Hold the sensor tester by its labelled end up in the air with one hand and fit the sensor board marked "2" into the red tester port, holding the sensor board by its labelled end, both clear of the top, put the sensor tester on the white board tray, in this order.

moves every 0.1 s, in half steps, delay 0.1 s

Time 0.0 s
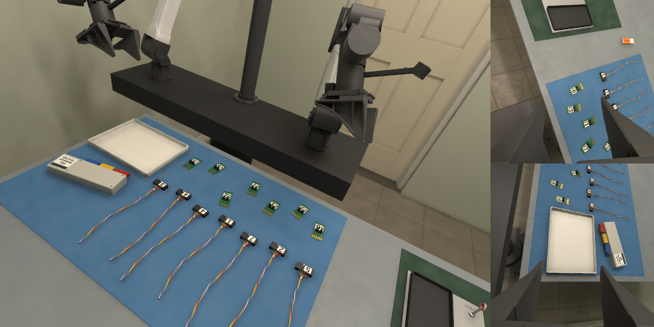C538 R435574436539576448445475421075 L576574371507584446437462432075

hold
R499498497497492503500 L496500498500496504500
R498494495492480510500 L493502495503488510500
R493490486486466518500 L484504491506480518500
R491488481479450526500 L475506488507470525500
R486490475474440531500 L469508485509464530500
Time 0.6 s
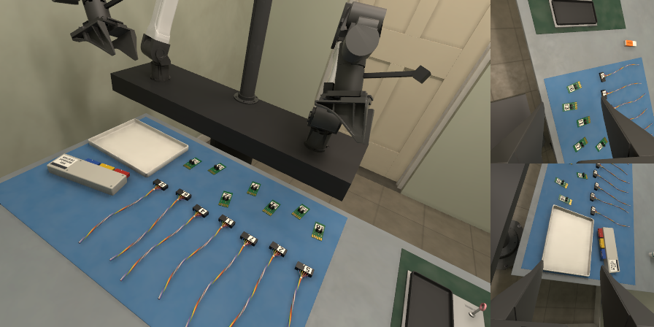C538 R434573435541576450461465415075 L574575370505586450447460425075

R485496474473438530500 L465512486509462530500
R482500471473438530500 L462514487510460528500
R480506470471436529500 L458516487511458526500
R478510469471436529500 L455516488514458525500
R477514467469436528500 L453520489514458523500
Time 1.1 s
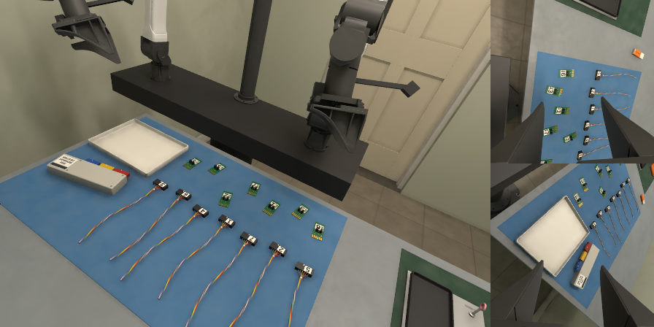C538 R430572428547576455518442420075 L566579367500591459485459410075

R476516464469438528500 L449522492514458523500
R475520462468438526500 L446524495513458521500
R474524457468438526500 L443526496514456519500
R471530454469438524500 L441526495515456517469
R473532450467436523500 L438526498515454517500
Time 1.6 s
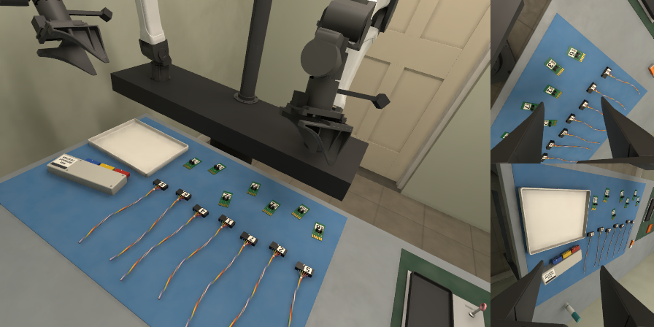C538 R423577419552576461566436461075 L553585366497595470525472407075

R474536448465436522500 L436528502514454514500
R477538445465438522500 L436532504514454512500
R478542443465438522500 L433534505515454511500
R479544440464436520500 L430536506515454511500
R483548437464436520500 L430538508514454508500
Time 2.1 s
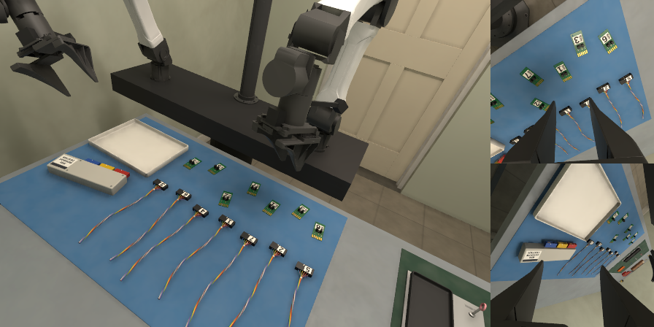C538 R417586406556576467583448520075 L538592367496598481562487422044

R486550434463436517500 L431540511515452506500
R492550434463438517500 L430540512516454504500
R495552433463438517500 L430542512514454503500
R499552435463438515500 L430544512513454501500
R502550438464442513500 L436544513511456500500
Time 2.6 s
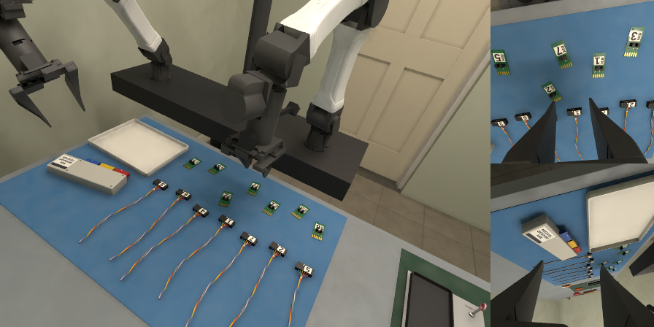C538 R414598390560576475563475573075 L521602370498600492588498452044

R505548446467448512500 L445540514512460498500
R507540455473458508500 L456534512509468499500
R508530464480468507500 L464526509507476499500
R505520476488480504500 L476516505504486500500
hold
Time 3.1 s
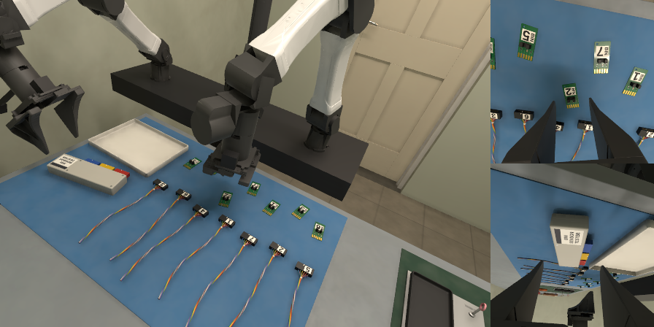C538 R415607379562576480533498594075 L511610373500600500598500478044

L496502500500498500500
L497502501
R503502499500498500500 L497502501500500500494
R503508497 L496506498500498500500
R504516495503500499500 L496512494501496498500
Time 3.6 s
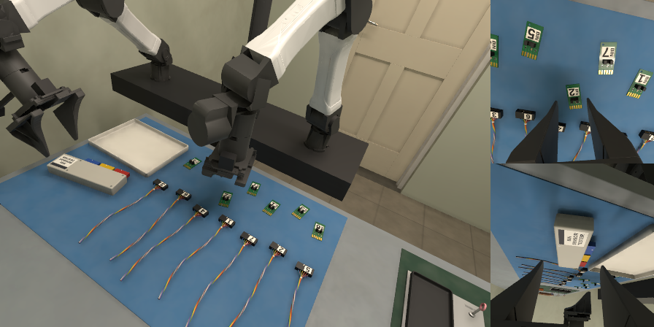C538 R416607379562576480530500595075 L510611373497600501599504484038

R504528495505500498500 L496522494502496496500
R504538495506500496500 L496532494502496496500
R503544497 L500538496500496496500
R505544498 L503540499
R504542500 L506540502501498498500
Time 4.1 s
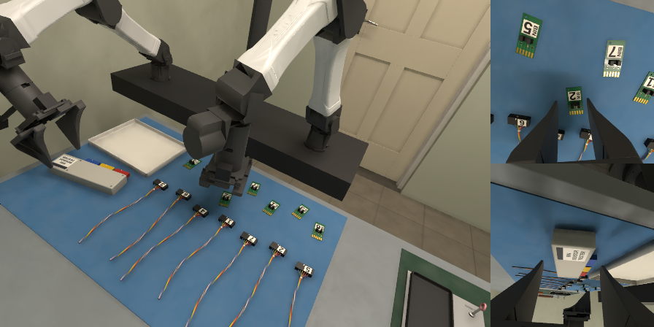C538 R416615378564575482531496595075 L509617371503600500598498483038

R502540501 L505538504
R504536502 L503532503503500499500
R506528500 L504524502
R503518503 L501514503501500498500
R504512502 L504514502
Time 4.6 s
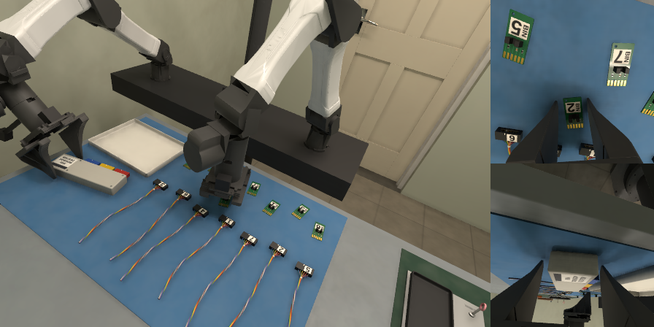C538 R416622377563575482531497595075 L510623372503600501598497483038

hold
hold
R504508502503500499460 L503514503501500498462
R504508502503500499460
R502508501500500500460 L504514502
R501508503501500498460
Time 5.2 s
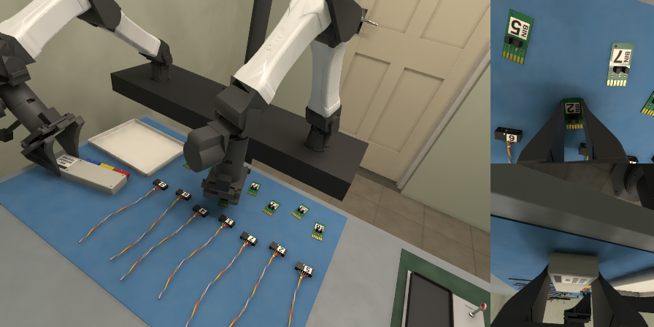C538 R416622377563575482531497595052 L510623372503600501598497483023

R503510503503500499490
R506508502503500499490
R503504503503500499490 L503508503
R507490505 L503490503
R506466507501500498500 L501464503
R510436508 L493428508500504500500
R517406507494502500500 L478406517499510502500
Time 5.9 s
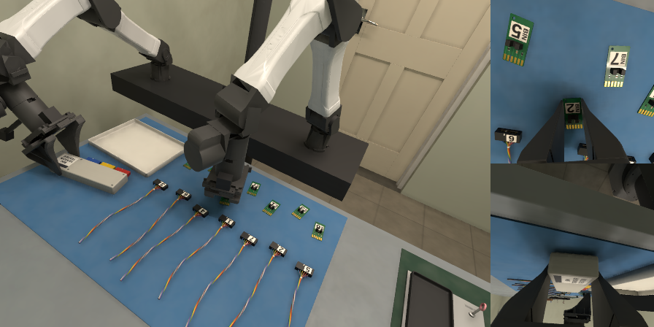C538 R416621379564575483531495595052 L510621373505600502598496483023

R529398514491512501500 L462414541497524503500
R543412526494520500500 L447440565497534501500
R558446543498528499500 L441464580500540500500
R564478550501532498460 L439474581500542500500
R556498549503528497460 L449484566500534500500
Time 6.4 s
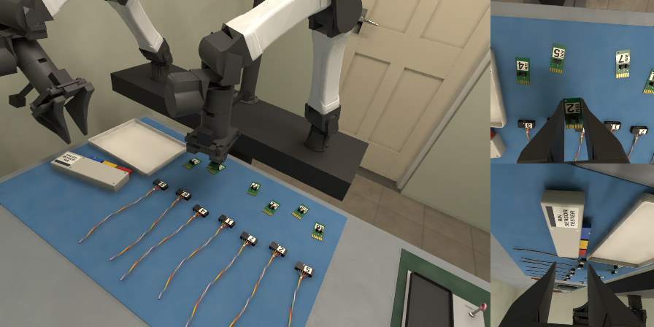C538 R424602383561575472542500591042 L501604384504600501593497463023

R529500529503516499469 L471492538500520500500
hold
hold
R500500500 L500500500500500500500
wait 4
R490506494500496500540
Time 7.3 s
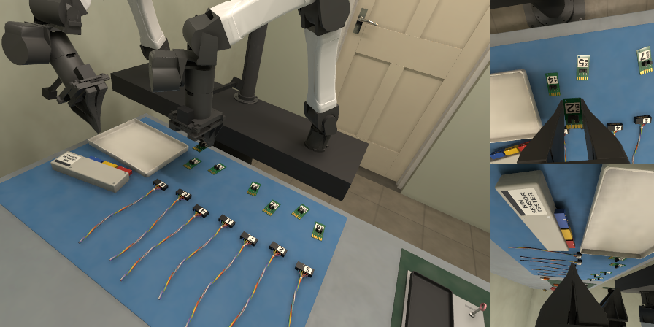C538 R431602389558574466553498585000 L494602393503600500586497449023

R476512486500490500540
R461520473502482501540
R450526469502478501540
R450526469503476499533
R457524474503480499500
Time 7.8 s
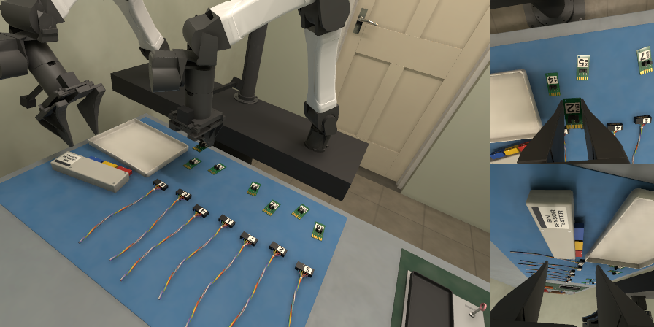C538 R423605384561575474542498591073 L494602393503600500586497449023

R467518480503484499500
R476514486502488501500
R486510492
R493506495500498500500
R496504498
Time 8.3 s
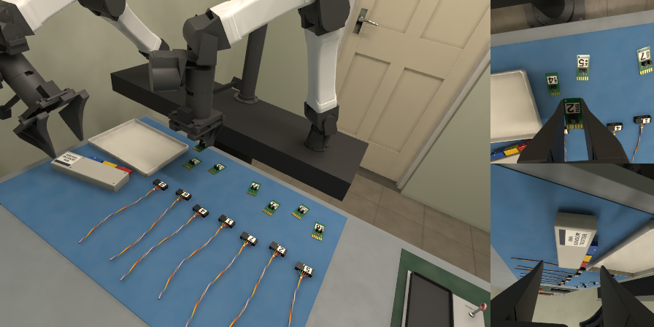C538 R417608380563575481532497595075 L494602393503600500586497449023

R496504498
R498506499
R497514501
R494526504502500501500
R496542505
R498552504503500499500
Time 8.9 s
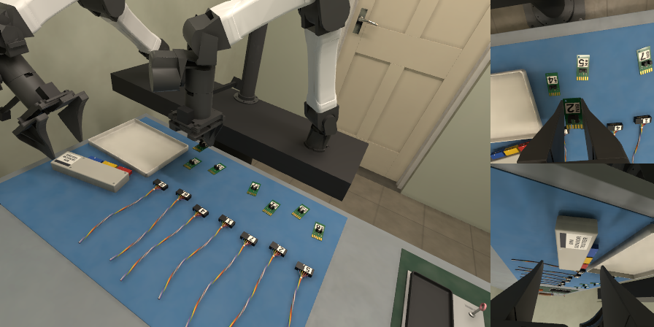C538 R416610380563575481532497595075 L494602393503600500586497449023

R500554504
R501546503
R499536502
R497528501
hold
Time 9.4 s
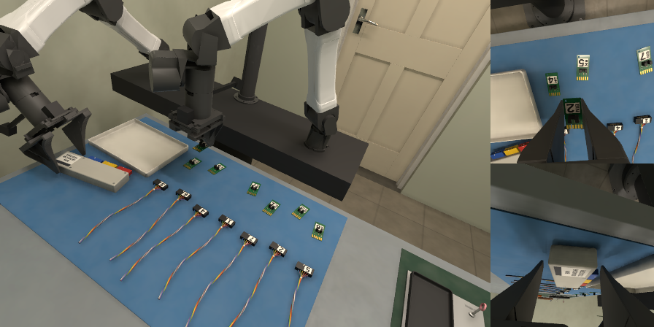C538 R416620380563575482532496595075 L494602393503600500586497449023

hold
hold
R501508503503500499460
R501508503503500499460
R497506501500502500460
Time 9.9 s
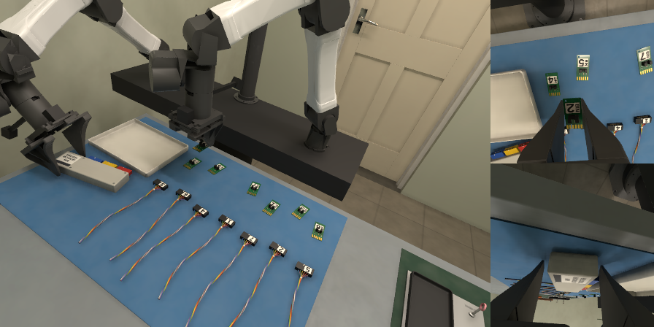C538 R417622380563575482531496595062 L494602393503600500586497449023

R499506502500500500490
R501508503503500499490
R500508504503500499490
R501502503 L500500500
R502486505 L495500502500502500500
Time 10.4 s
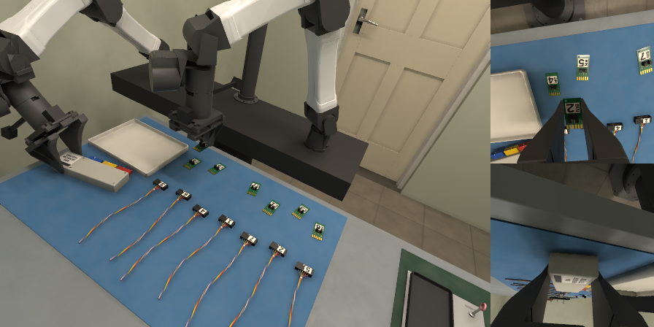C538 R416622380563575482532496595052 L494602393503600500586497449023

R505462509501502498500 L490500503500504500500
R509424510496502498500 L482498508500508500500
R520392510494506500500 L476498512501512498500
R537392521491518501500 L471498514501512498500
R561416536494530500500 L471500514501512498500
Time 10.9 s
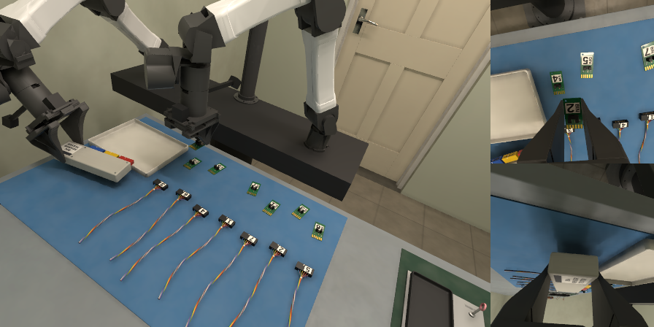C538 R418612383563575482533495594052 L491601394503600500583497445023

R579452550497538497500 L471498512498512499500
R581478550499540497500 L473498513498514499500
R573492547499538497500 L474498511500512500500
R562490538499532497500 L478500511501510498500
R548488526496526498500 L482500508501508498500
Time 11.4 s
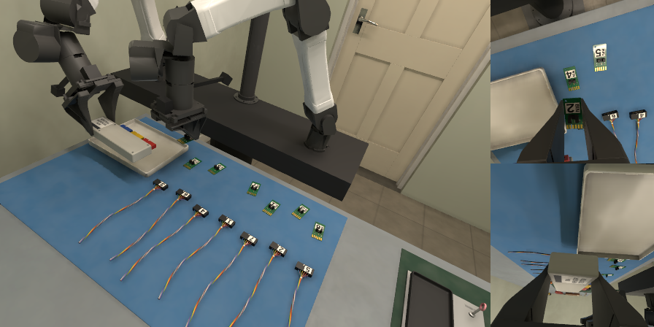C538 R434603394554576463559497580052 L484601397504600499577497436023

R534486516494518498500 L486500507500506500500
R521486506
hold
hold
hold
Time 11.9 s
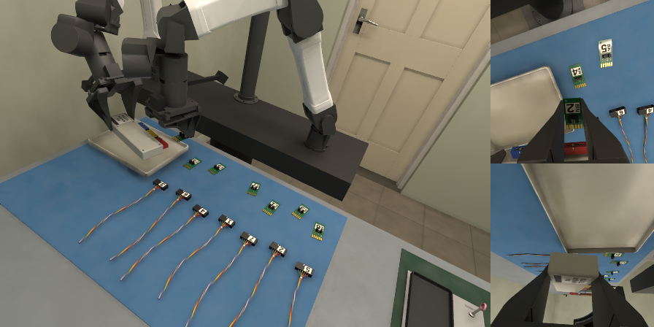C538 R441603399548576457570496571052 L482601398504600499575497434023

L496500498502502501500
L493500495503502503500
L488498493504500506500
L488498487504498506500
L487496484
L491498485504500502500
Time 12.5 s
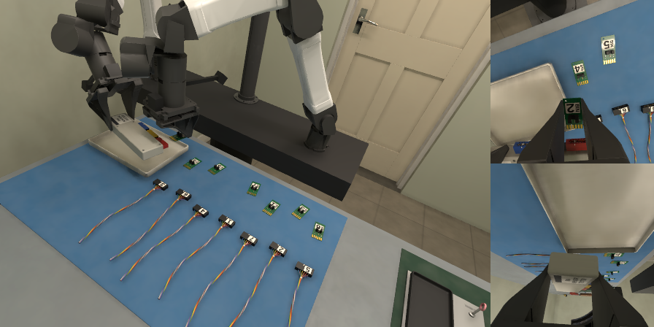C538 R441603399548576457570496571052 L480600397501600501575500434023

L492500488
L495502491
hold
hold
hold
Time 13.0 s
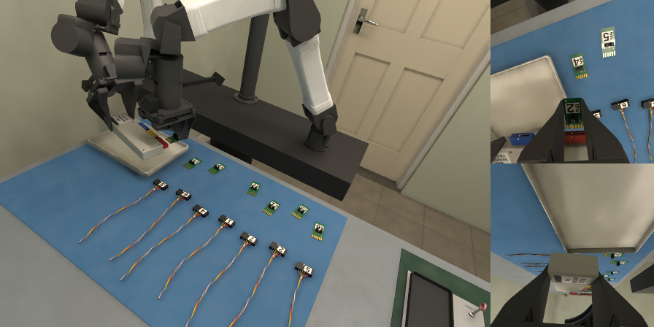C538 R441603399548576457570496571052 L478600394500600503575502434023

L495500496
L490502492
L489502489
L490502492500498500500
hold
hold
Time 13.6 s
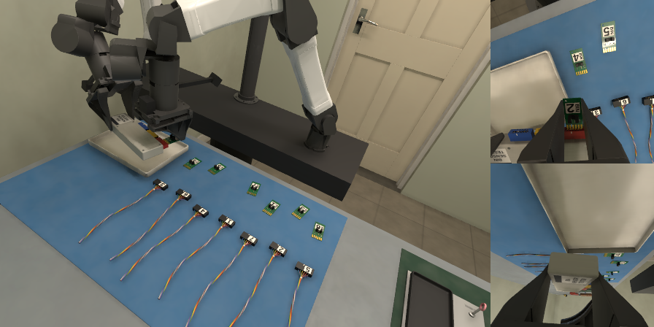C538 R441603399548576457570496571052 L477600393500600503575502434023

L501502503500500500500
L508502507
L510502506
L510500508
L499498502
L493496495
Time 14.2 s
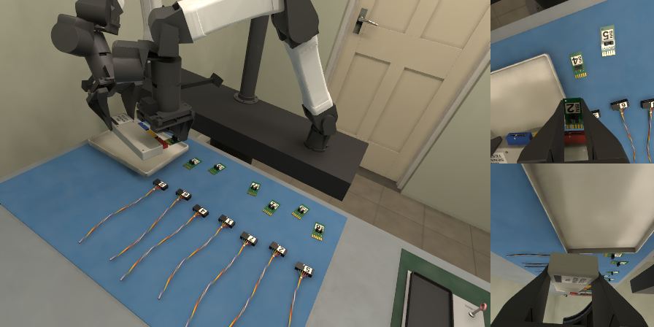C538 R441603399548576457570496571052 L478601394501600503575501434023

L490496492
L490500494
L493502495
hold
hold
